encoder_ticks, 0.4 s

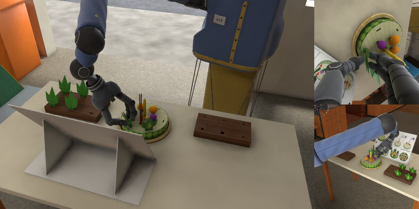R joints 112 26 -129 78 -56 54 -16, 845 -135 887, -33 39 -86, -88 20 43, 8, tips 0 -17 176, 15 14 178, -15 13 178. Torso joints 565. Base. Camera 1451 359 1542, -69 -41 -60, -52 85 2
3327,2343,583,2941,1406,2668,1869,8,0,-17,176,15,14,178,-15,13,178,565,0,0,2048

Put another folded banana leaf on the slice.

3328,2343,583,2940,1405,2669,1868,12,0,-18,177,15,17,178,-15,17,178,565,0,0,2048
